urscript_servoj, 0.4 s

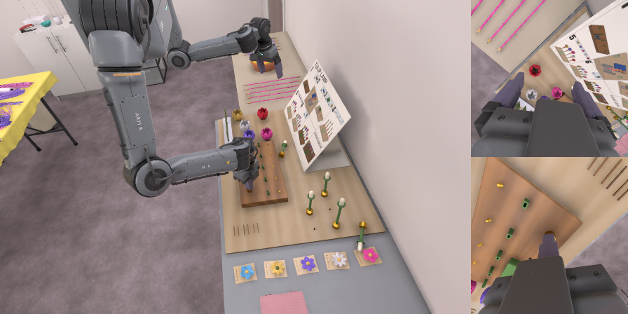R joints -10 26 -34 93 -38 -64 120, 249 -182 67, 0 0 -100, -71 -70 0, 0. L joints -4 8 -10 109 47 -96 3, 423 279 261, 17 1 -99, 61 -78 10, 94. Torso joints 684. Base. Camera 257 -845 928, -4 69 -72, 99 -8 -13
servoj([-0.1718, 0.4603, -0.5892, 1.6151, -0.6614, -1.1176, 2.0865]) # right
rq_move(255) # right
servoj([-0.0611, 0.1395, -0.1695, 1.8994, 0.8207, -1.6839, 0.0517]) # left
rq_move(0) # left
set_torso([0.684])
set_base([0.000, 0.000, 0.0000])

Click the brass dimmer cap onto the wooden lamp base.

servoj([-0.1913, 0.4561, -0.5564, 1.6468, -0.6906, -1.1436, 2.0954]) # right
servoj([-0.0598, 0.1463, -0.1745, 1.9054, 0.8215, -1.6920, 0.0577]) # left
set_torso([0.683])
set_base([0.000, 0.000, 0.0001])
